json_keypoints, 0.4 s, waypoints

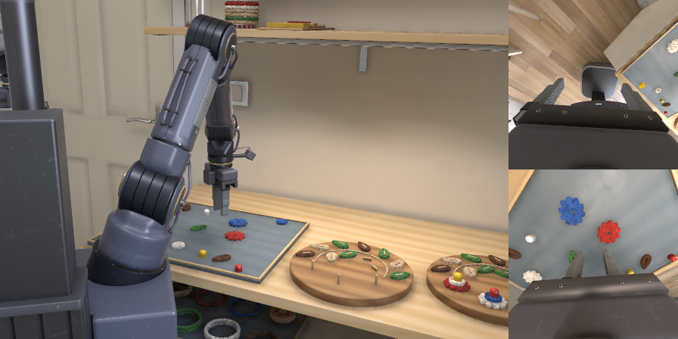R 349 -391 85, 0 0 -100, -96 -29 0, 36. L 431 112 291, 0 0 -100, 0 -100 0, 110. Base. Camera -940 -178 582, 93 -22 -28, -23 -97 2
{"right": {"points": [349.4, -391.4, 205.3, 375.9, -383.1, 85.2, 322.2, -399.7, 85.4]}, "left": {"points": [431.4, 111.7, 410.8, 431.3, 46.9, 290.7, 431.3, 176.9, 290.9]}, "base": [0.0, 0.0, 0.000]}

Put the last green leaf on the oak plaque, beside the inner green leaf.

{"right": {"points": [393.8, -337.7, 186.2, 420.2, -329.2, 66.1, 366.7, -346.2, 66.3]}, "left": {"points": [431.5, 112.0, 410.7, 431.4, 47.0, 290.7, 431.4, 177.0, 290.7]}}
